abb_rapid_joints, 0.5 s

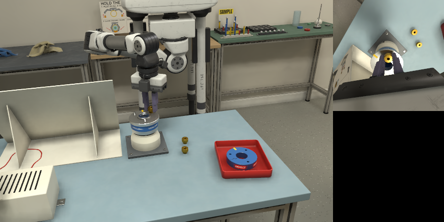R joints 80 108 -74 115 -66 97 -113, 629 -131 139, -1 0 -100, 47 88 0, 20. Torso joints 555. Base. Camera 1557 -155 588, -89 7 -45, 10 99 -4
MoveAbsJ [80.1,108.1,-73.6,114.6,-66.3,96.7,-113.2], vmax, fine, tool0;
g_MoveTo 20.3;
Set_torso [555.4];
Set_base [0.0,0.0,0.0];

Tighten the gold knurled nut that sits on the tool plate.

MoveAbsJ [80.8,111.3,-75.6,114.6,-64.3,93.8,-50.2], vmax, fine, tool0;
g_MoveTo 9.1;
Set_torso [556.6];
Set_base [0.1,0.0,0.0];
